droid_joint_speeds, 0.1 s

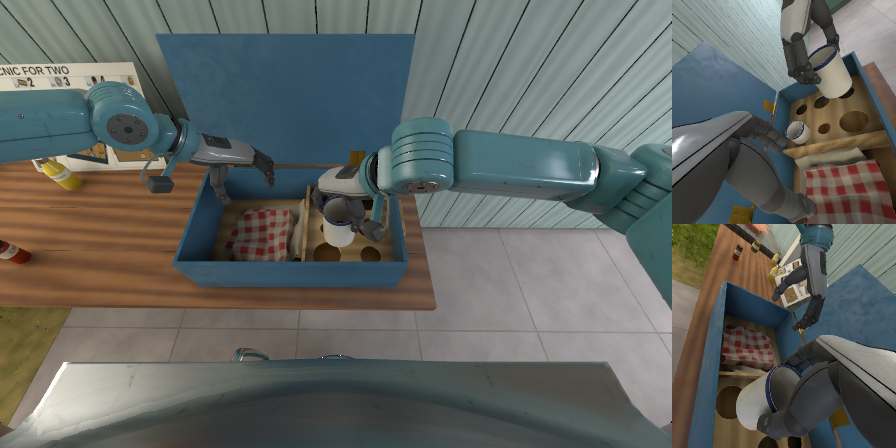R joints 74 31 -82 123 50 -69 42, 387 -5 228, 0 0 -100, 63 77 0, 59, tips 15 10 124, 21 83 125, 4 85 126. L joints 101 57 -111 112 90 -38 -4, 454 179 227, 0 0 -100, -53 84 0, 76, tips 15 -1 125, 21 -92 125, 5 -92 126. Torso joints 385. Base. Head 0 57. Camera 113 0 628, 54 0 -84, 0 -100 0

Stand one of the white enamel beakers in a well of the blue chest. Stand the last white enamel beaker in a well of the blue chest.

[-0.24, -0.26, -0.16, -0.26, -0.38, 0.07, 0.09, 0.54, 0.000, 0.000, 0.000, 0.000, 0.000, 0.000, 0.000, 0.000, 0.000, 0.06, 0.46, 0.02, 0.30, -0.08, -0.09, 0.01, 0.21, 0.000, 0.000, 0.000, 0.000, 0.000, 0.000, 0.000, 0.000, 0.000, 0.000, 0.000, 0.000, 0.00, 0.00, 0.00]
